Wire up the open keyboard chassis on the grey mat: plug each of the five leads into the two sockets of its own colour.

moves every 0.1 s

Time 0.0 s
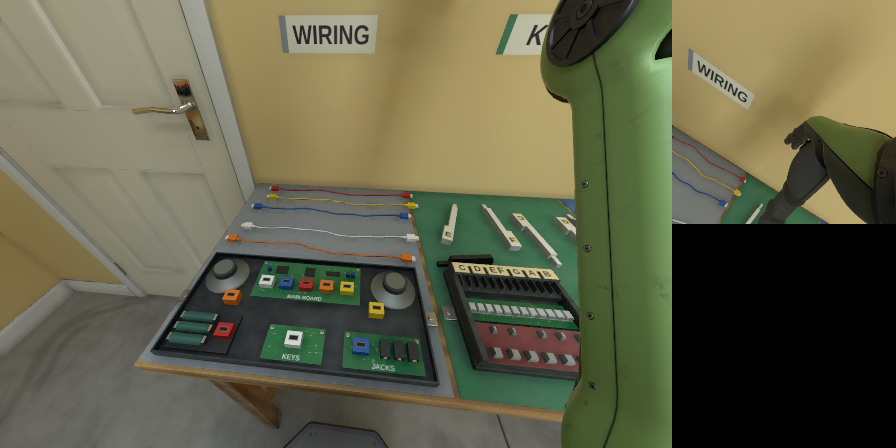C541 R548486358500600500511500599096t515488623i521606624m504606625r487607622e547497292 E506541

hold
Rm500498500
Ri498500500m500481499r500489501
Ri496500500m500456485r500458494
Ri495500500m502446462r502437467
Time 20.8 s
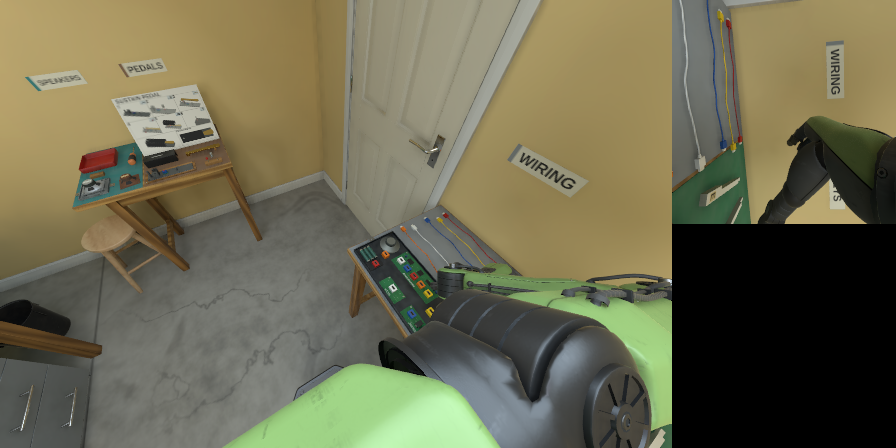C552 R618649309573558464558476578072t515488623i515606624m506544574r490540567e614579272 E471552

hold
hold
hold
R504512504499503502500t500508502i500492502
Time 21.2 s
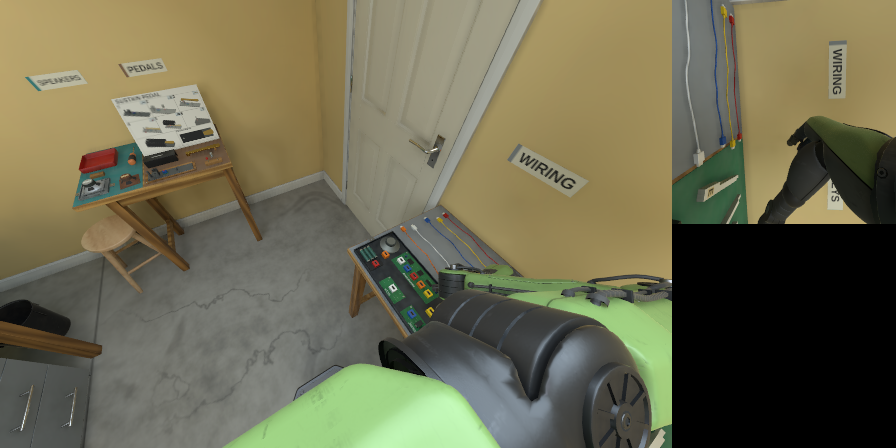C552 R619649308573557462558477578072t515488623i515606624m506544574r490540567e614579271 E471552

R509525508497506504500t500512502i500489502
R513533511497511504500t500511501i500488501
R514535512497514504500t500510500i500489500
R512535512496516504500t500509499i500490499
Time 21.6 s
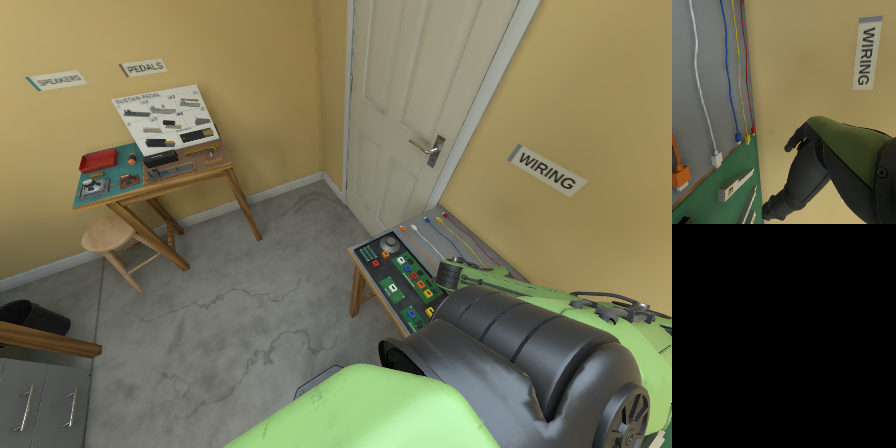C552 R624662311563559449570484569051t515501625i515590626m506544574r490540567e608593268 E471552

R511533511496515504500t500510500i500489500
R510529510497513504500t500511500i500488500
R509525508497512503500t500511500i500488500
R508520506497510503500t500510500i500488500
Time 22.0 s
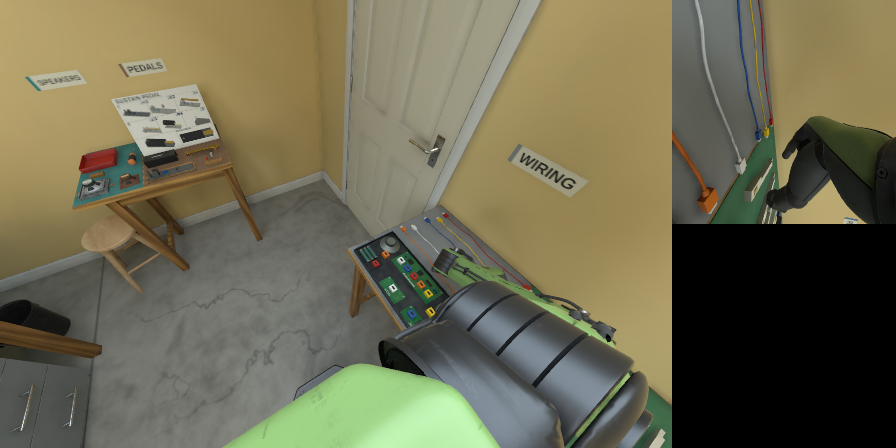C552 R628675315548558434584492553030t515515625i515576625m506544574r490540567e598606273 E471552

R506516505498507503500t500509500i500495500
R504512504499505502500t500509500i500495500
R502508502500503502500t501510498i501486497m500500499r500501498
R502504501500501501500t500502500i500497500m501500500r500500499
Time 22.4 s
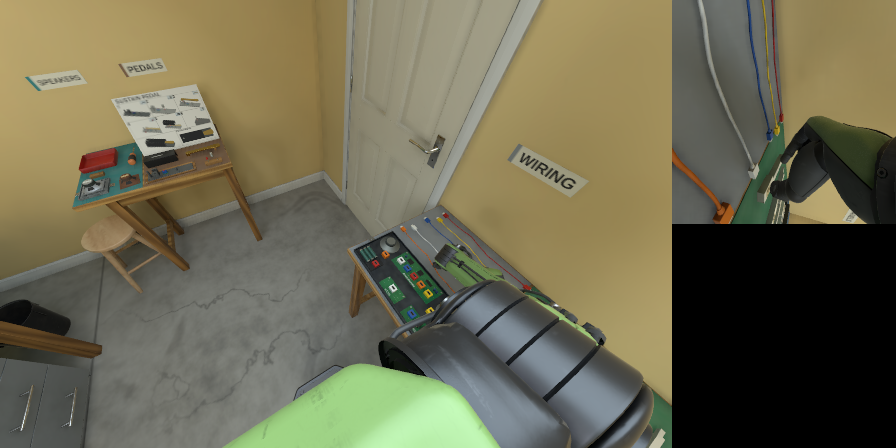C552 R629680316539558429589496546013t516526624i516565625m506544574r490540566e592610277 E471552

Rt500511497i501490497m500500499r500500499
Rt499499501i499505501m500500501r500500501
Ri499505501
R499500500
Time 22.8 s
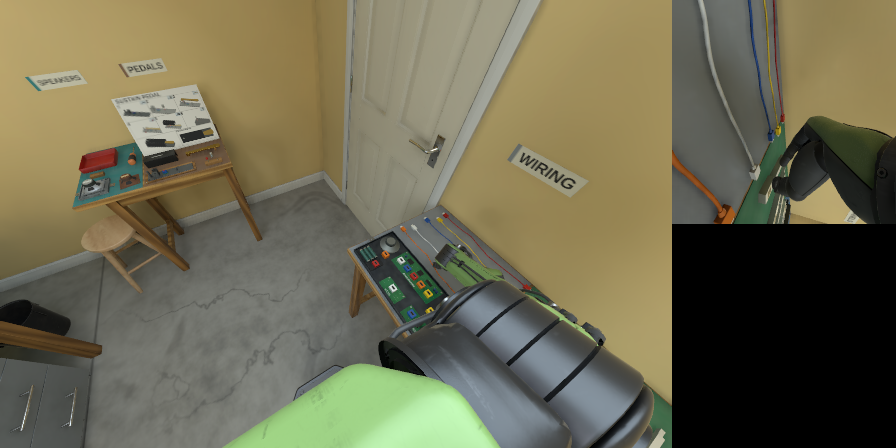C552 R629681316539558429589497546010t515529624i516564625m506544574r490540566e592611278 E471552

R498504501501502501500
R497509501502503502500t500499500
R498512500501503502500
R499513499501502502500
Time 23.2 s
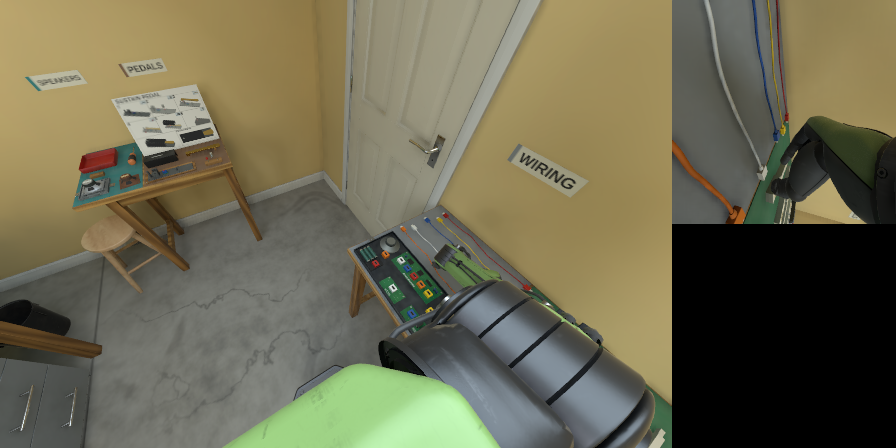C552 R629684317536560428590498543013t515527625i515566625m506544575r490540566e590612279 E471552

R500512498501501502500
R501510498501500502500
R501507498
R500504500501500501500
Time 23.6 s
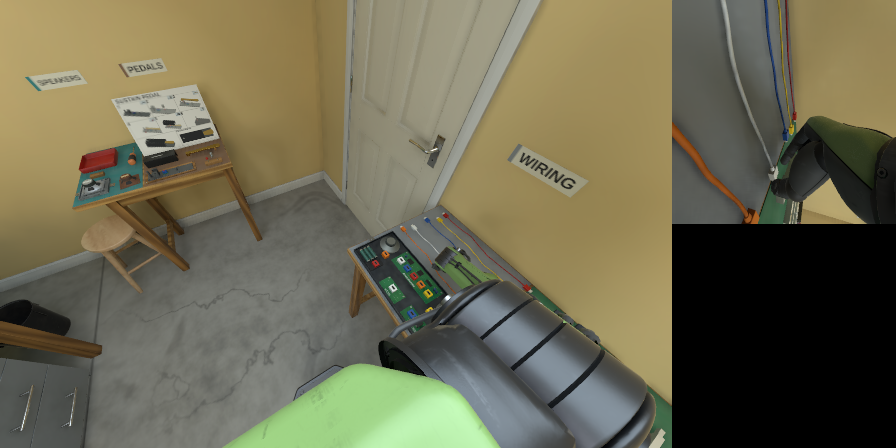C552 R629688316533562429591500542013t515527625i515566625m506544575r490540566e588613280 E471552

R499502500
hold
Rt500505500i500496500
Rt500506500
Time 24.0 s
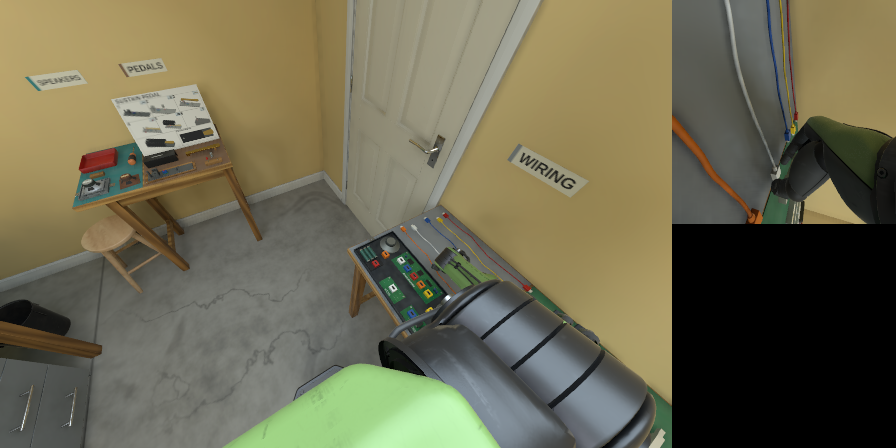C552 R629689316533562429591500542012t515528625i515566625m506544575r490540566e588614280 E471552

Rt500506500i500495500
Rt500505500i500495500
Rt500505500i500495500
Rt500505500i501495500
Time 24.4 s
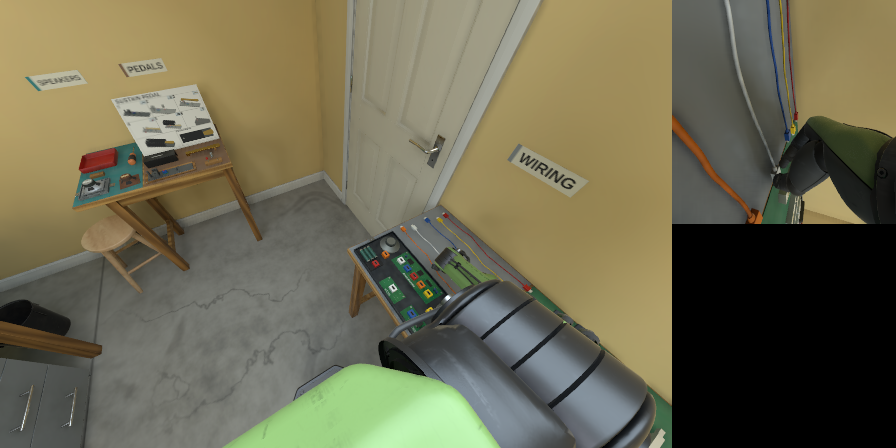C552 R629689316533562429591500542002t515535625i516559626m506544575r490540566e588614280 E471552

Rt500505500i501495500
Rt500505500i501495500
Rt500505500i500494500
R500497500t501505498i501494498m500500499r500500499
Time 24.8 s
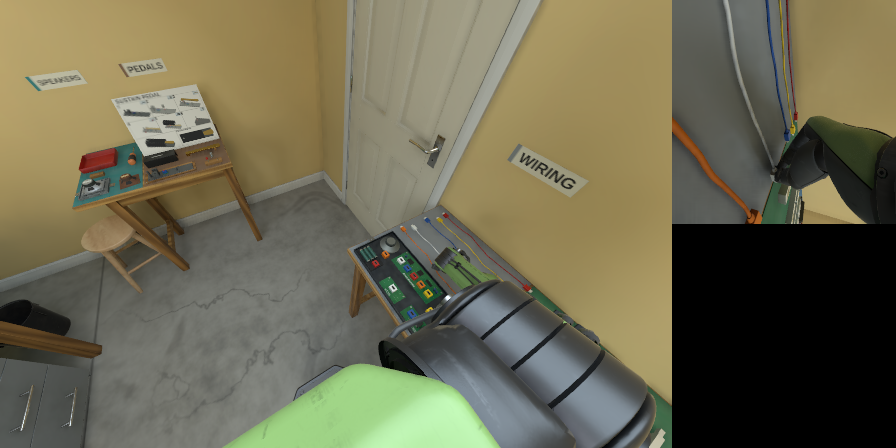C552 R629689316533562429591500542000t515541625i516555626m506544575r490540566e588614280 E471552

R500494500499500499500t502515494i503484494m500500497r500500497
R500490500499500498500t502517493i503483493
R499488500499499497500t501508498i501492498m500500497r500500497
R499487500499499497500t500503499i500497499m500500497r500500497
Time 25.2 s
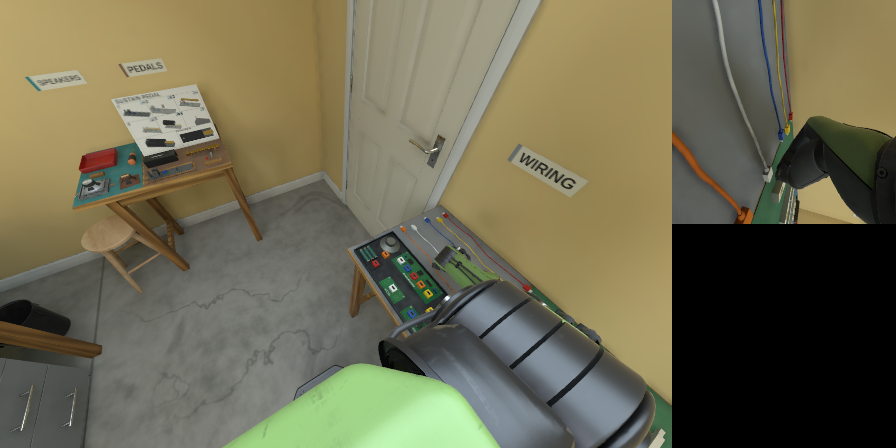C552 R629685316535561429590498543000t515542624i516552626m506544571r490540563e589612279 E471552

R499488499m500500497r500500497
R500493500499500498500m500500497r500501498
hold
hold
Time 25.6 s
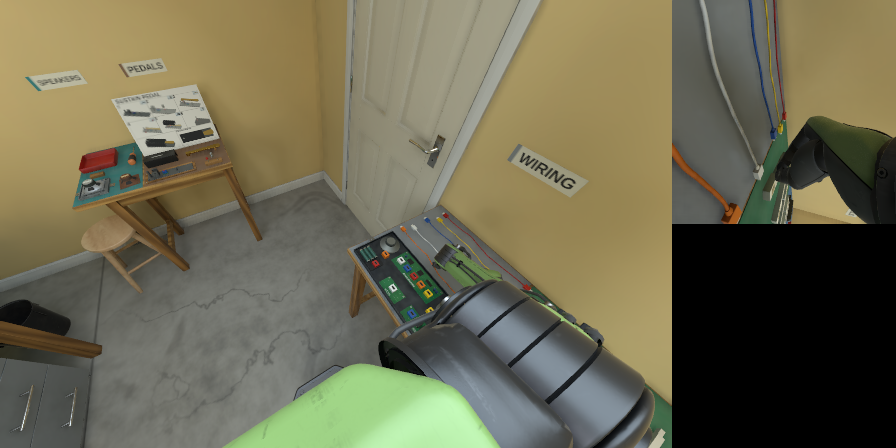C552 R629682316537559428590496543000t515542624i517553626m506544568r490541560e591611278 E471552

R499500500500500500500
hold
Rt500499499i500501500m500500502r500500502
Rt500490500i499510501m500500505r500499504
Rt500484500i499515500m500500506r500499505
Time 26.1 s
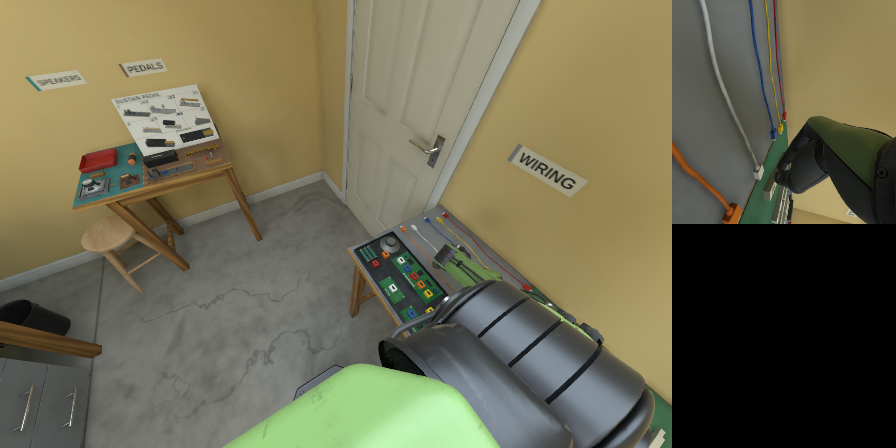C552 R629682316537559428590496543000t515536624i516558626m506544571r490541563e591611278 E471552

Rr500499504
hold
Rt500498500i499503500
hold
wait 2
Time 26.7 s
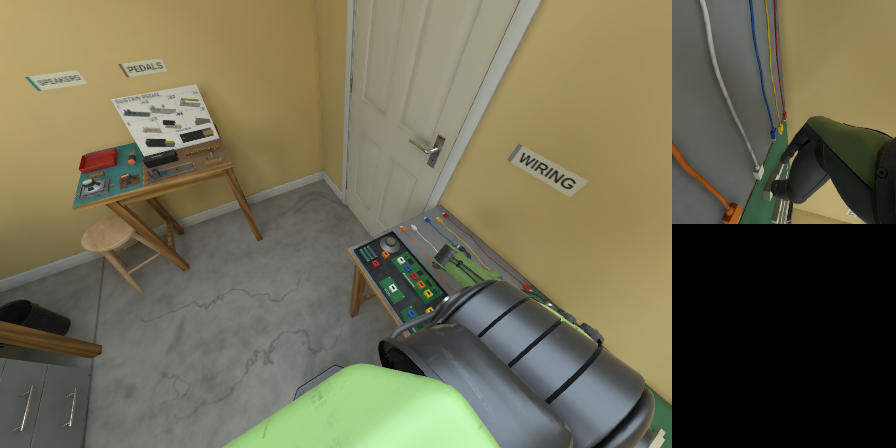C552 R629682316537559428590496543016t515526624i515568626m506544574r490540566e591611278 E471552

R499505500501498502500
R497511500502497503500
R498514498502498503500
R501512497501499502500
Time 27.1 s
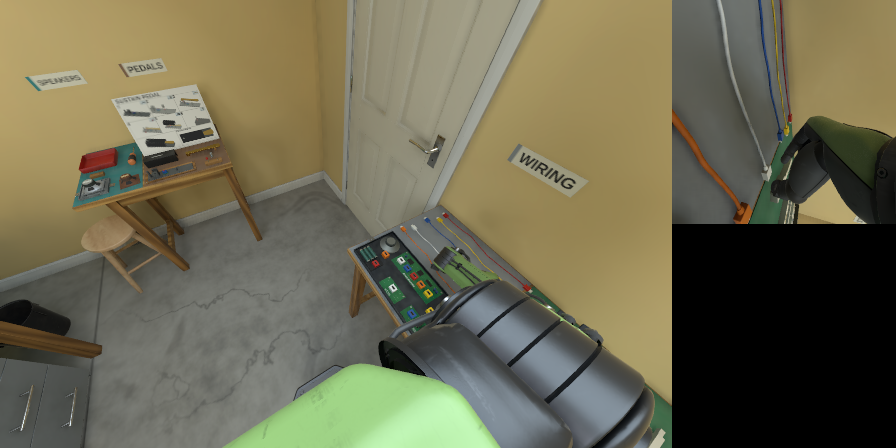C552 R628686316537562430589498546016t515526624i515568626m506544574r490540566e590612277 E471552

R501509498501500502500
R500507500t500501500
hold
hold
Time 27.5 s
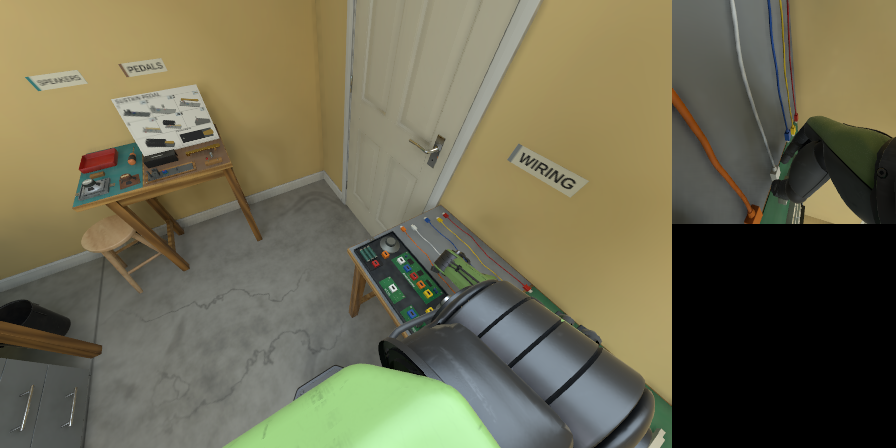C552 R628689315535563431589500545015t515526624i515568626m506544574r490540566e589613277 E471552

hold
Rt500504500i500495500
R500500500
Rt500504500i500494500
Rt500503500i501494500
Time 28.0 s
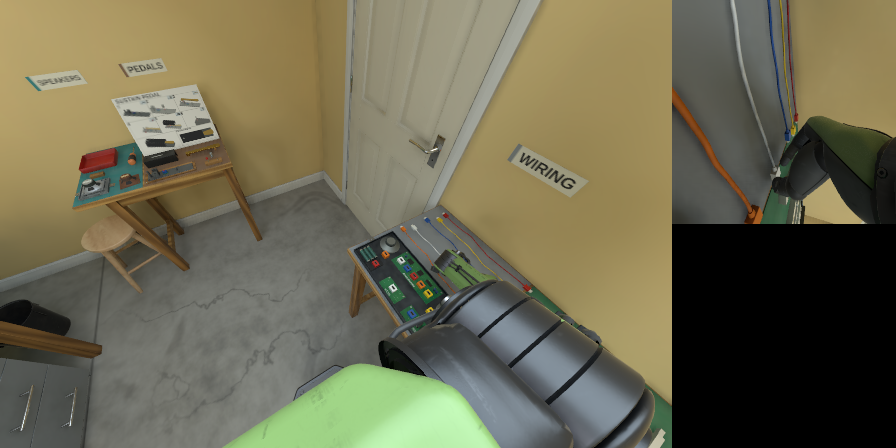C552 R628689315535563431589500545008t515530624i515564626m506544574r490540566e589613277 E471552

Rt500503500i501494500
Rt500503500i501494500
Rt500504500i501494500
Rt500504500i501493499
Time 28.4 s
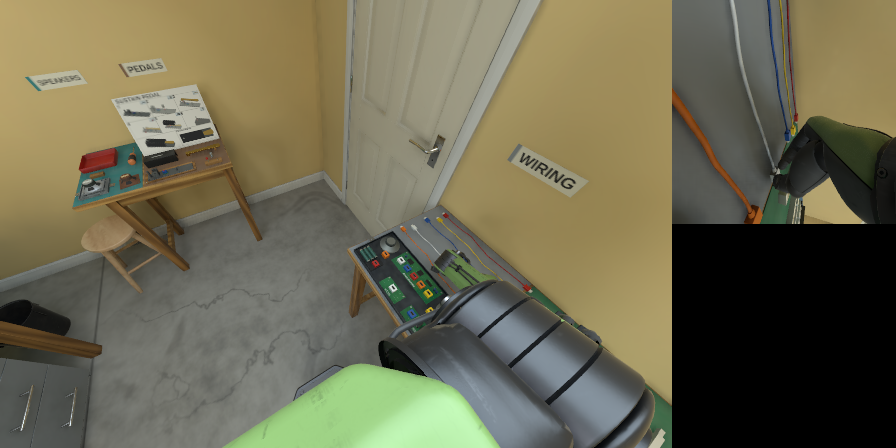C552 R628689315535563431589500545001t515534624i516557626m506544574r490540566e589613277 E471552

Rt500504500
Rt500504500
R500499500t500504500i500498500
R499496500t500504500i500498500
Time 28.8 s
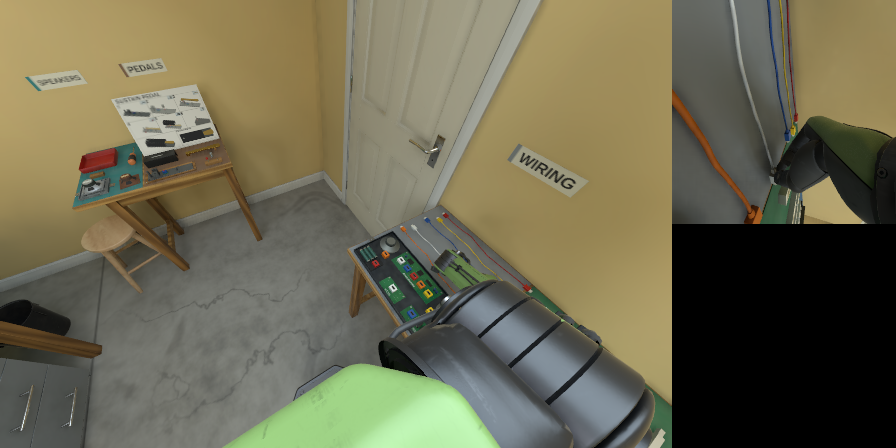C552 R628689315535563431589500545000t515539624i517552626m506544574r490540566e589613277 E471552

R499492500499499498500
R500488499499499497500t500507498i501491497r500500499
R500487499499500497500t501509497i502490497m500500497r500500497
R500488500499500497500t501505498i501494498
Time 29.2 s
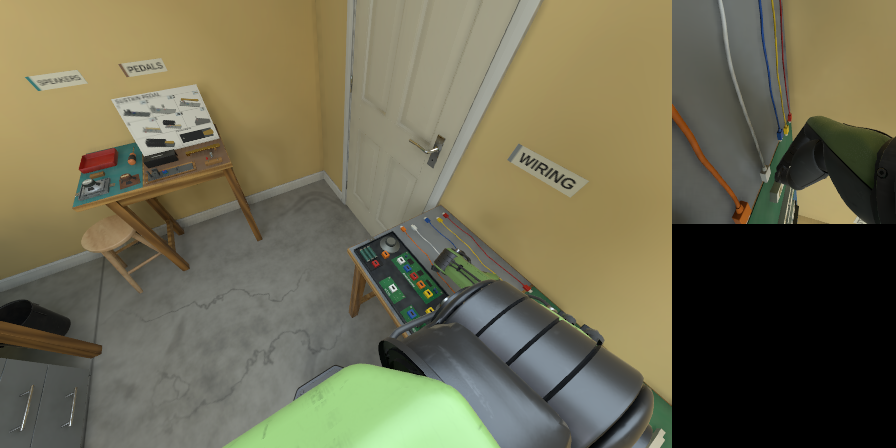C552 R628684315538561431589497546000t515540625i517551625m506544573r490540565e591612276 E471552

R499491501m500500497r500500497
R499495500t500504499i500499499m500500498r500501498
Rt500504499m500500499r500501500
Ri500501500m500500501r500500502
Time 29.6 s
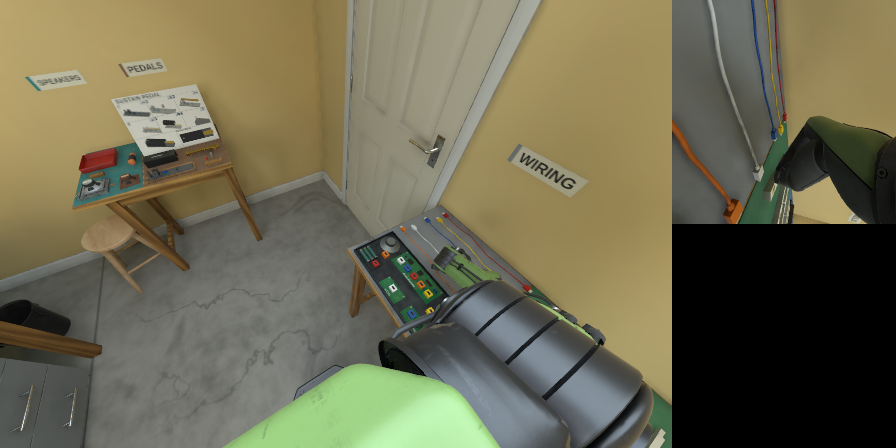C552 R628682315539560430588496547000t515538625i517549625m506544570r490541562e592611276 E471552

Rt500504499m500500502
Rm500500503r500500502
R500500500500500500500
Rt500504499r500500501
hold
Ri500502500
Rt500503499r500500501
Rm500500501
hold
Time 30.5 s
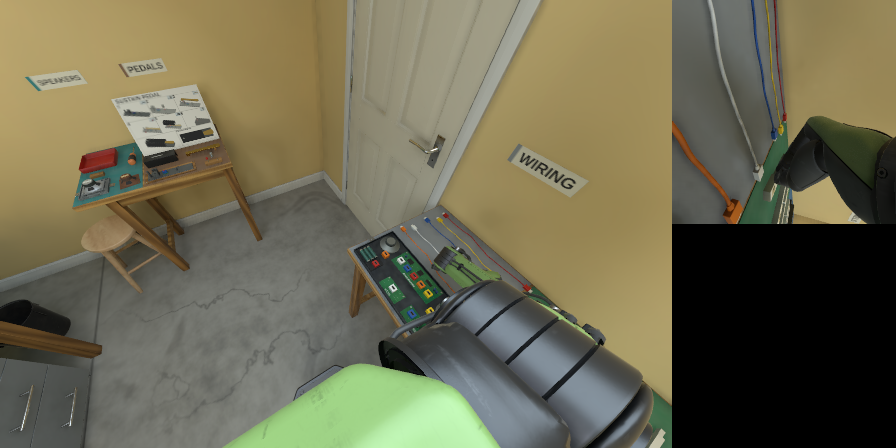C552 R628682315539560430588496546000t515538625i517550625m506544573r490541565e592611276 E471552

Rt500504499i500501500
hold
hold
hold
Rt500503499
hold
hold
Rt500504499
Rm500500499
Rr500500499
hold
Rt500503499i500502500
hold
hold
Ri500501500
Rt500504499
hold
hold
hold
Rt500503499i500502500
hold
hold
hold
Rt500504499i500501500
hold
hold
Rt500503499
Ri500502500
hold
Rt500504499i500501500
hold
Rm500500499
hold
Rt500503499
Ri500502500
hold
hold
Rt500504499
Rr500500499
hold
hold
Rt500503499
hold
hold
hold
Ri500501500
hold
hold
hold
hold
hold
hold
hold
hold
hold
hold
hold
hold
hold
Ri500502500
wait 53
Rt500501499i500504501
Rt500494500i499511502m500500501r500500501
Rt500487500i498520502m500500502r500500502
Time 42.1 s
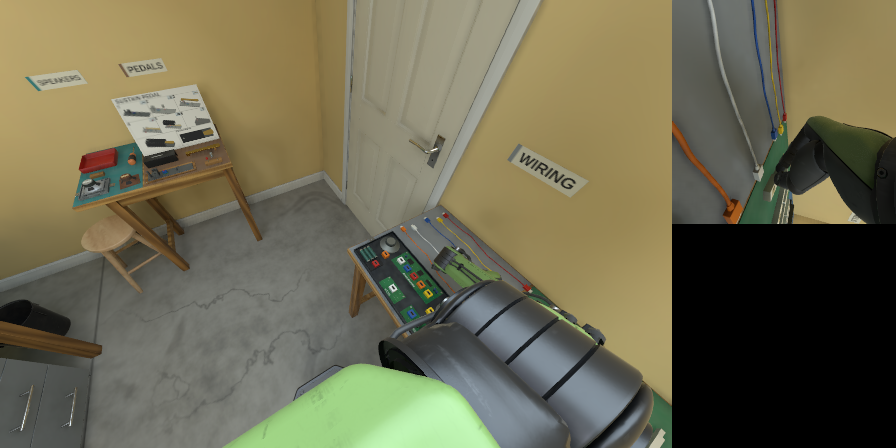C552 R628682315539560430588496546000t514535624i518554626m506544573r490540564e592611276 E471552

Rt500487500i497519500
Ri498511498
Rt500497500i499504499
hold
Rt500501500
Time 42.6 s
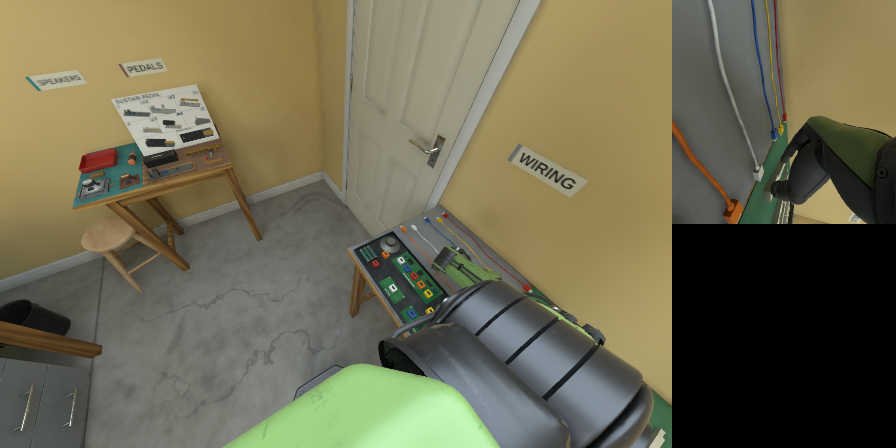C552 R628682315539560430588496546017t514525624i515569626m507544574r490540566e592611276 E471552

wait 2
R501505499500500501500
R502511498501501502500
R502514497501502502500t501501500
R502514497501501502500
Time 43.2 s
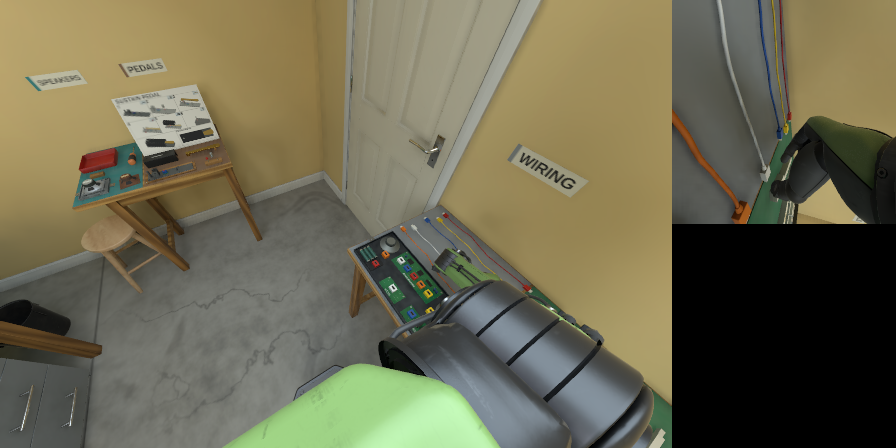C552 R629686315537561430589498545016t515526624i515569626m507544574r490540566e591612277 E471552

R502513497501501502500
R501511497501500502500
R501508499
R500505500501500501500
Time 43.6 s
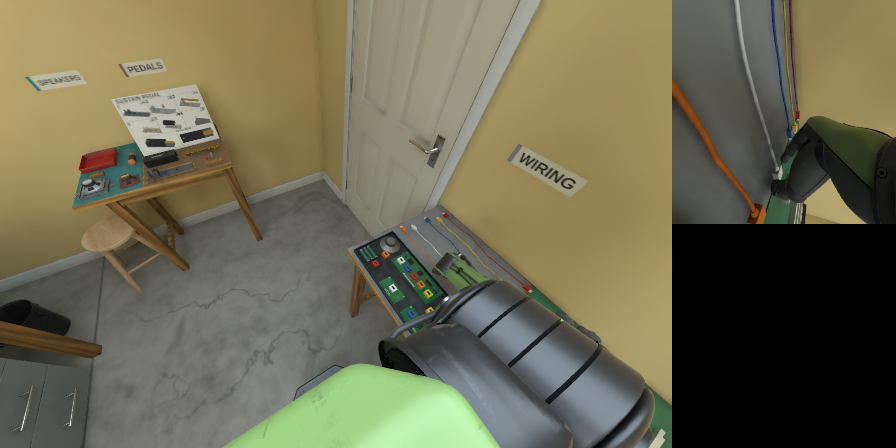C552 R629691314535563431589500545016t515526624i515569626m507544574r490540566e589614277 E471552

hold
hold
R500501500t500503500i500494499
Rt500504500
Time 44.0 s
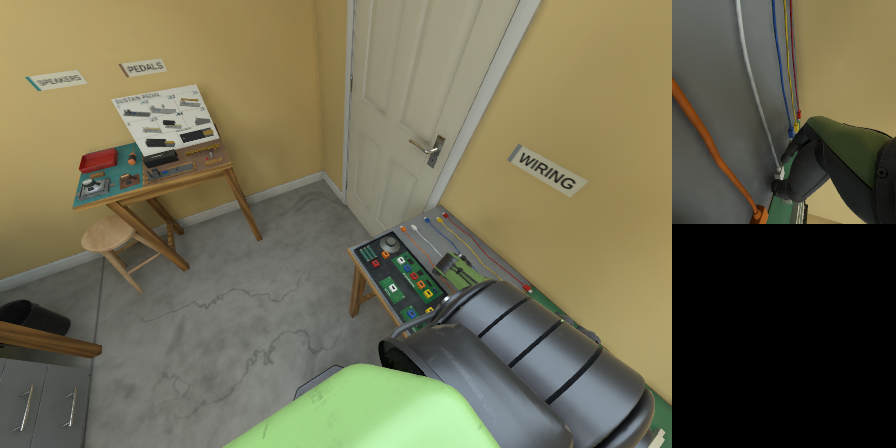C552 R630691314534564431590500544014t514527624i515568626m507544574r490540566e589614277 E471552

Ri500493499
Rt501505500i501495500
Ri501495500
Rt501504500i501493500
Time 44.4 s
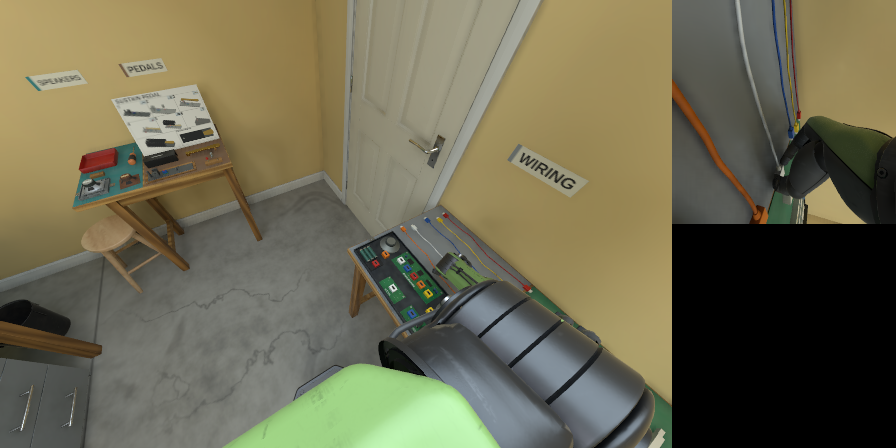C552 R630691314534564431590500544008t514532624i515565626m507544574r490541566e589614277 E471552

Rt501505500i501492499
Ri501491499
Rt500505500i501491499
Rt501506498i502491497
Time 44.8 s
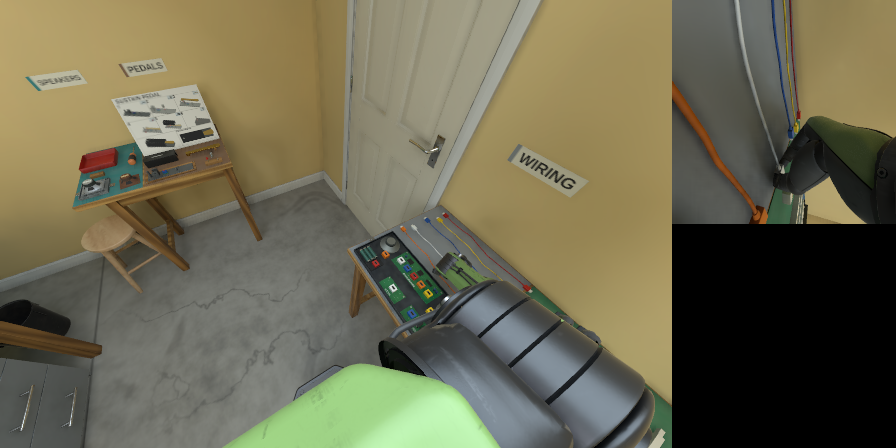C552 R630691314535564431590500544004t515534625i515562627m507544574r490540566e589614277 E471552

Rt502515494i503482493m500500497r500500498
Rt503524490i505474488r500500497
R499501500t503525490i505473488m500500497r500500497
R499498500m500500497r500500497
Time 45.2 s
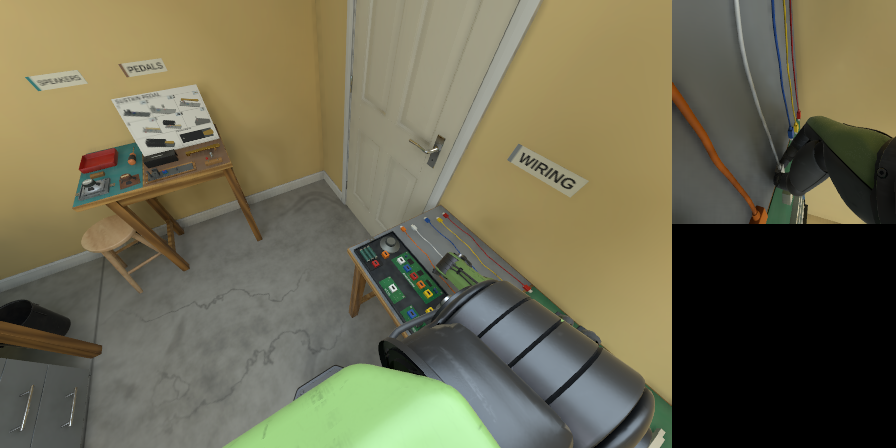C552 R630691314535564431590500544002t515536624i516560626m507544571r490541563e589614277 E471552

R499495500499500499500i505473488m500500497r500500497
R499491500499500498500t503521491i504476490m500500497r500500497
R499488500499499497500t502514495i502484494m500500497r500501497
R499487500499499497500t501511497i502487496m500500497r500501497
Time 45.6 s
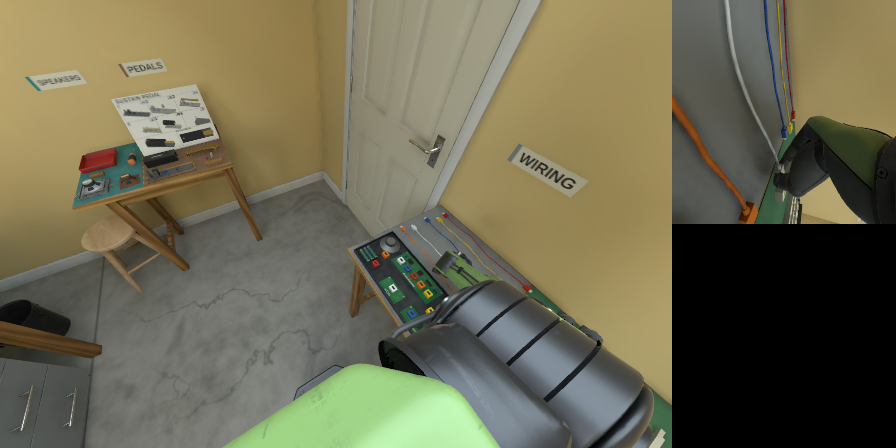C552 R629687314537562431589497545003t515535624i515560626m507544567r490541559e590613276 E471552

R500488499499500497500m500500497r500501497
R500493500m500500497r500501498
hold
R500499500
hold
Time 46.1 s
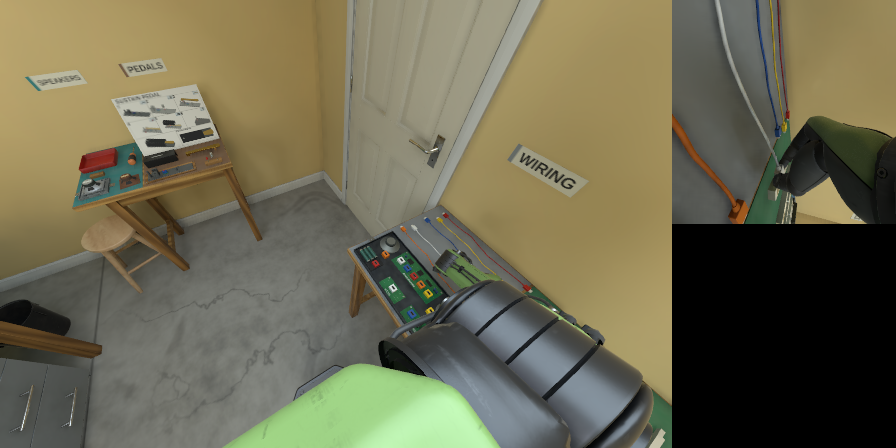C552 R629684314538561430589496545003t515534625i516560626m507544564r490542556e592612276 E471552

R499498500500499500500
R493491503501496500500
R485483506502492500500
R478475509503488500500
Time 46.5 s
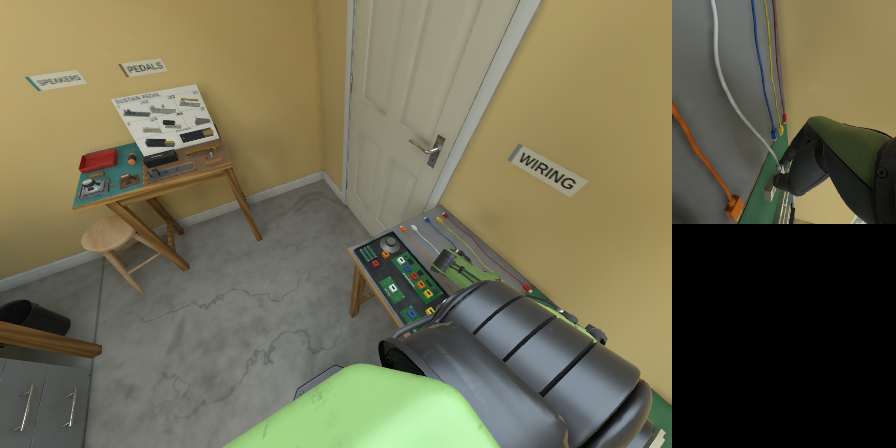C552 R626681315542562434586495551003t515534625i516560626m507544564r490542556e594610274 E471552

R473470510504485501500t502514495i502486495m500501499r500501499
R469466512505482502500t503517494i503484494
R466465513506480503500t502519493i503481493
R464465515507477505500t503521492i504479492
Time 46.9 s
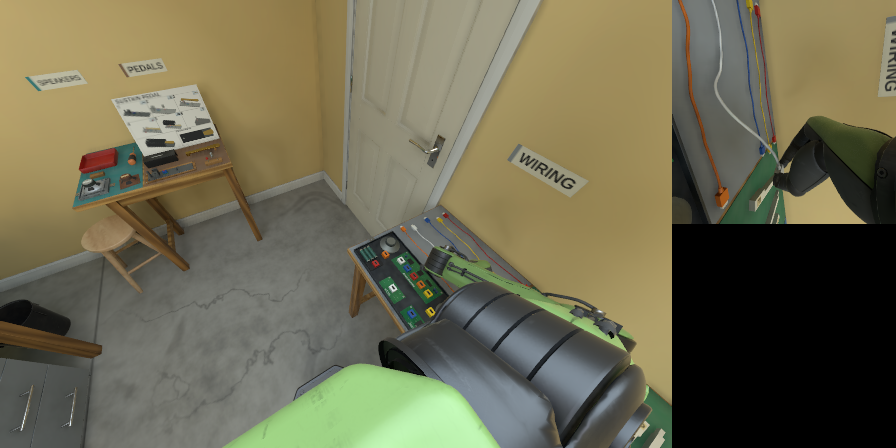C552 R614667321556567452570492571003t515535624i516560626m507545563r490543555e603600270 E471552

R462466516507476506500t503523491i505476490
R460469519507475507500t503525489i504474488
R459473521507475509500
R459478524506474510500
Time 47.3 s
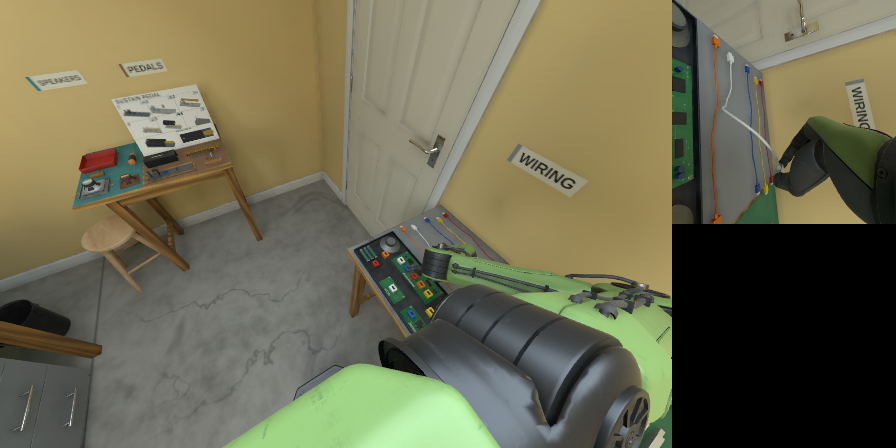C552 R598654330561577481541489590002t515535624i517560626m507545563r490543555e611585275 E471552

R459482527505474511500t503524490
R459489530504475512500
R461495532502476512500
R463500531501477513500
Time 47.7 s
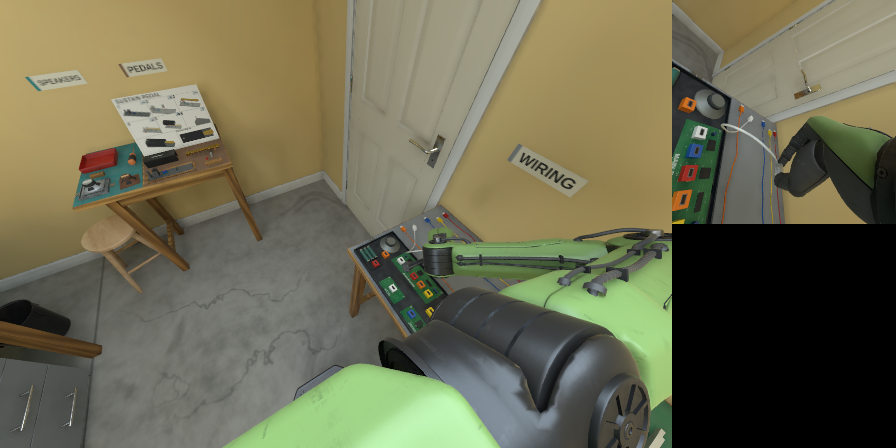C552 R581649343550586507507487599002t514536624i518560626m507545563r490543555e612569288 E471552

R466504530499479514500t506524490e488462538
R471507528497481514500e486466535
R476508526495484513500
R481508523495486513500
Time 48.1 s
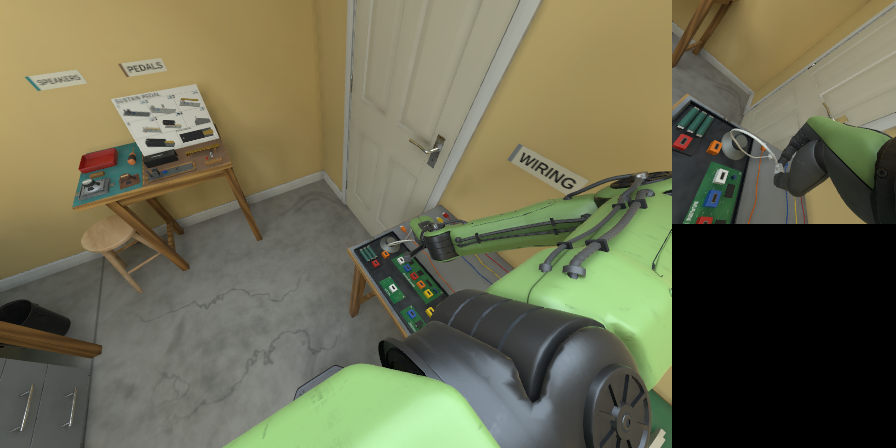C552 R568651355529595515481490598002t515535624i518560626m507545563r490543555e607555302 E471552

R484507519494488514500
R488507515494490515500
R491506512493491515500
R494504510492492515500t506518494i501481493
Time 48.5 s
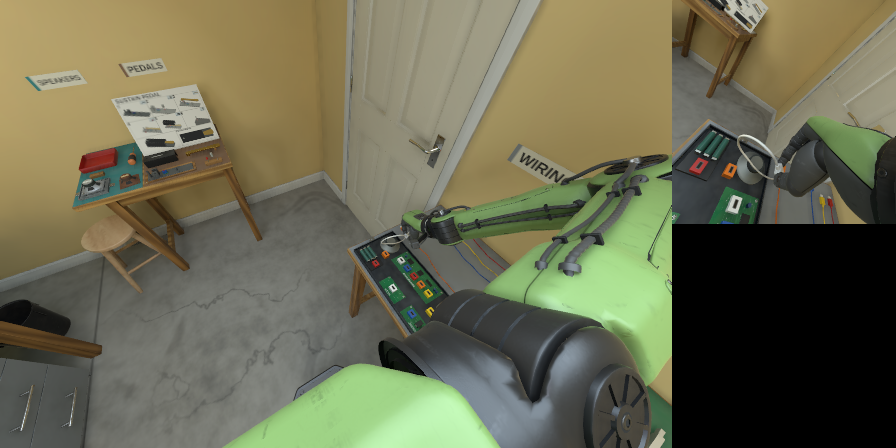C552 R561655362507599509468494595002t515535624i518560626m507545563r490543555e605553305 E471552

R496501508492492515500t505511497i499487496
R498498506492493515500
R500495503491494515500
R503493500490495516500t501512496i502488496
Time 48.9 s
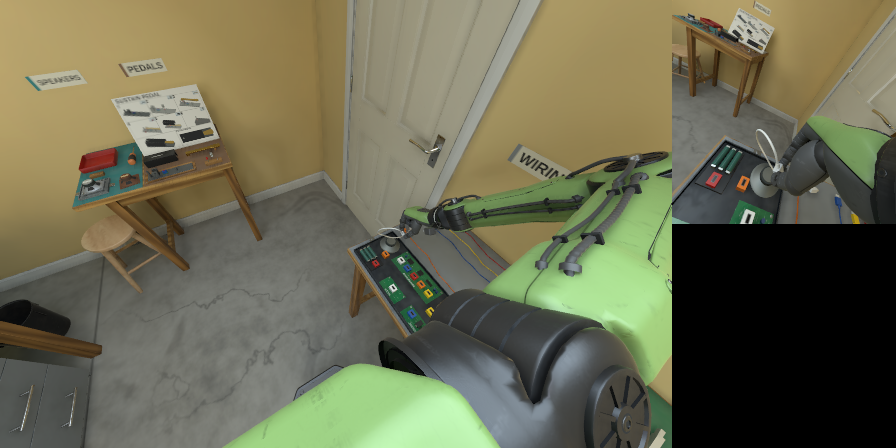C552 R560654364485599496459498591003t519534624i515560626m507545563r490543555e605552305 E471552

R505491498490496516500
R507489495490497517500t499512496
R508486493490498518500
R509485491490499518500
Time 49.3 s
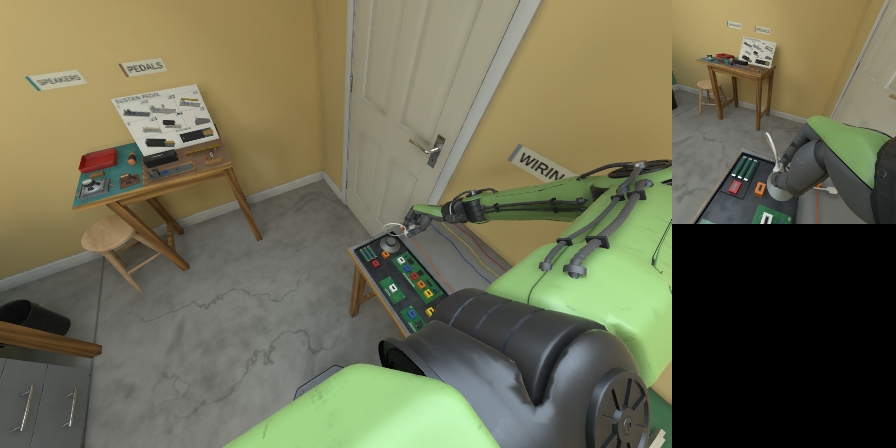C552 R562649362461590480455500589003t518535624i515560626m507545563r490543555e606554303 E471552

R510484490491499516500
R510486490492499514500
R508488491494500512500
R504493494496500507500
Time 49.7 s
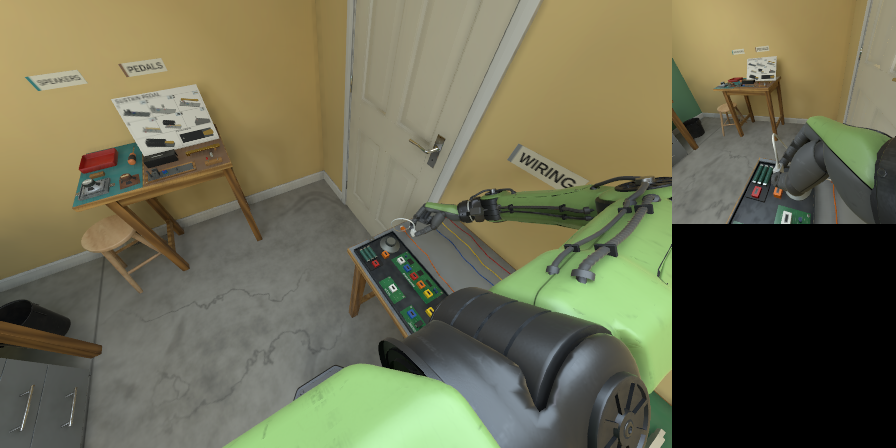C552 R565643358444577470454501589003t518535624i515560626m507545563r490543555e608558299 E471552

Rt498512496i502487495
R499500499500500500500
R499500500
hold
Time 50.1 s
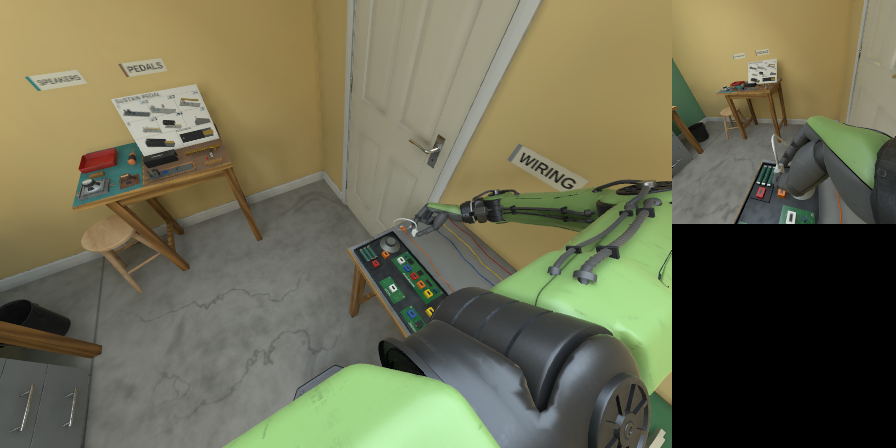C552 R566642357442575469454501589003t516535624i515560626m507545563r490543555e609559299 E471552

R500500500
R500503500e500504500
R500509500e500510500
R500516500e500517500
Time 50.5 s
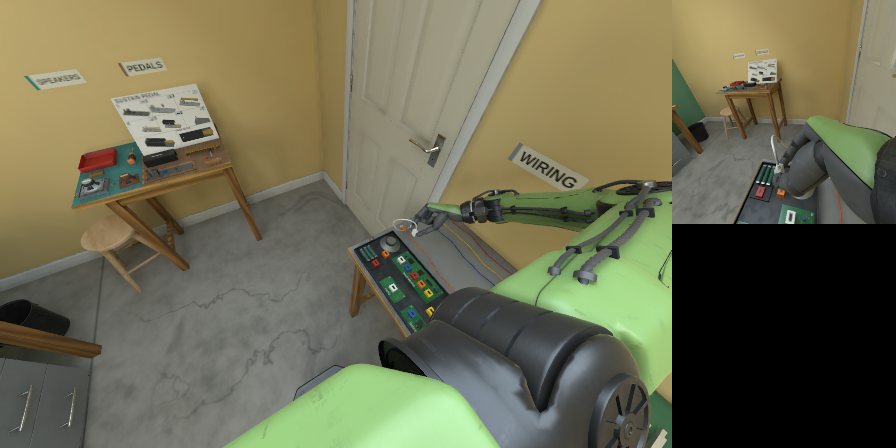C552 R566642357442576470454501589003t516535624i515560626m507545563r490543555e609559299 E471552

R500522500e500521499
R500527500e501524499
R499528500e501525498
R499526501e501524499
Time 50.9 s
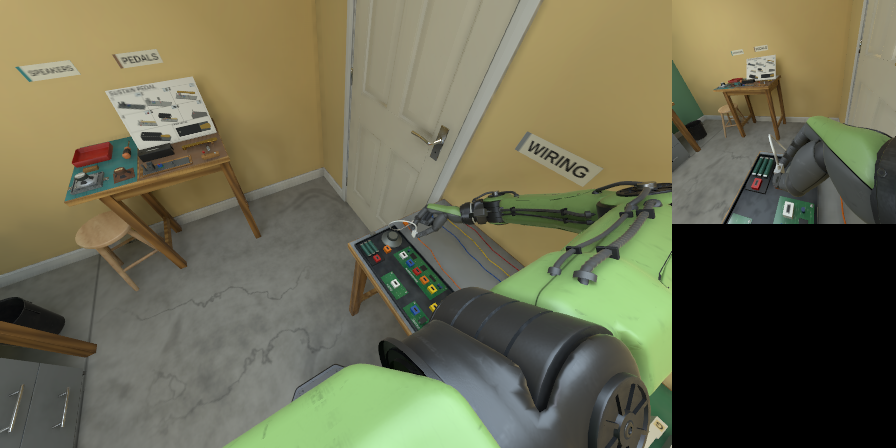C552 R566644357442576470455501589003t516535624i515560626m507545563r490543555e609559298 E471552

R500525502e500523499
R500523502e500522500
R500524501e500523500
R500524501e500523500
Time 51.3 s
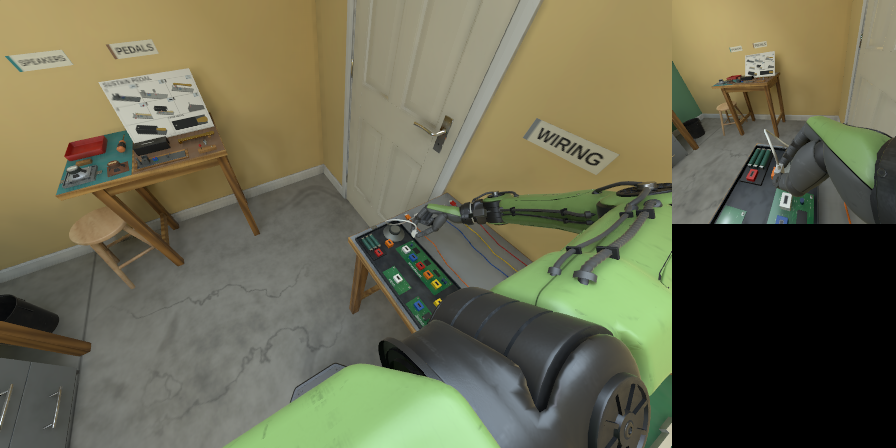C552 R566644357442576470455501589003t516535624i515560626m507545563r490543555e609559298 E471552

R500524501e500523500
R500523501e500523500
R500524502e500523500
R500523501e500522500
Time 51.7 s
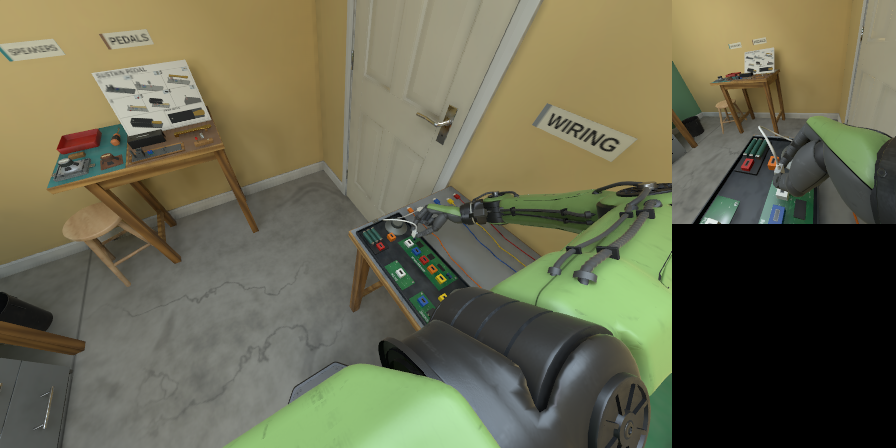C552 R566643357442576470455501589003t516535624i515560626m507545563r490543555e609559298 E471552

R499518501e499521502
R499511501e499513501
hold
hold
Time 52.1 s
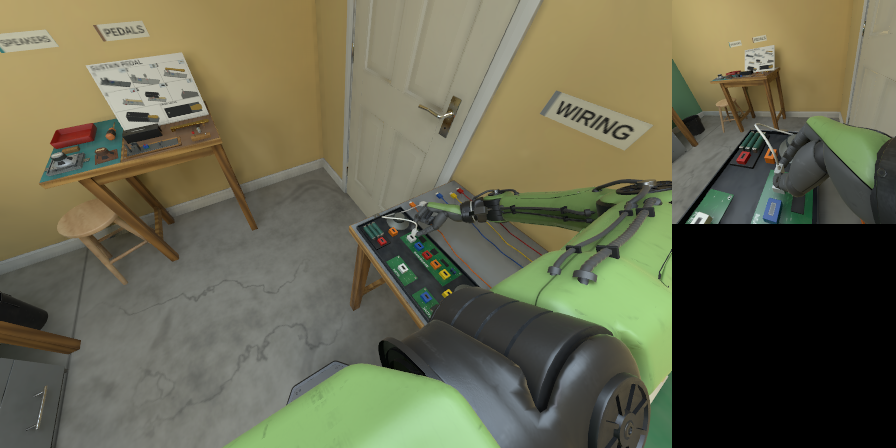C552 R566642358442576469454501589003t516535624i515560626m507545563r490543555e608559299 E471552

R500499499
hold
hold
R500501499
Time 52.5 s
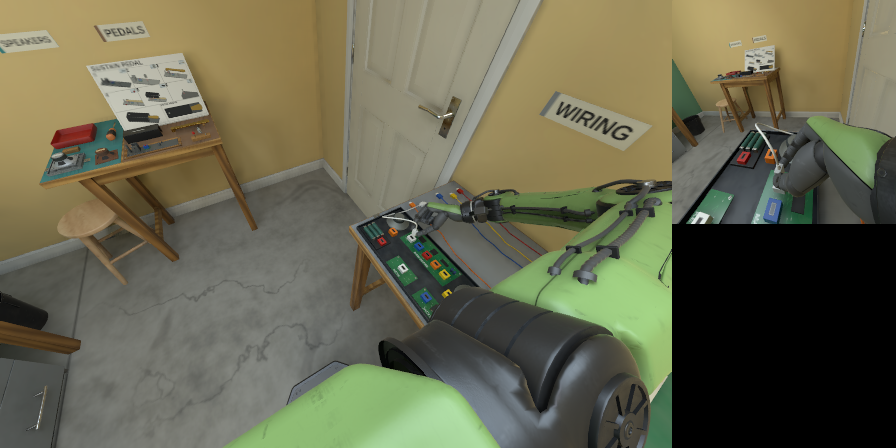C552 R566642358442576470454501589003t516535624i515560626m507545563r490543555e608559299 E471552

R500502499
R500502499500501500500
hold
hold
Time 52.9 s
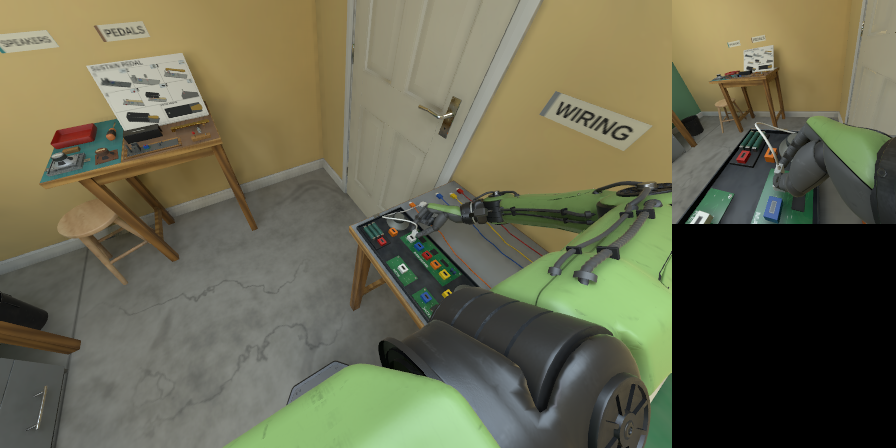C552 R566643357442576470455501589003t516535624i515560626m507545563r490543555e609559298 E471552

hold
hold
hold
hold
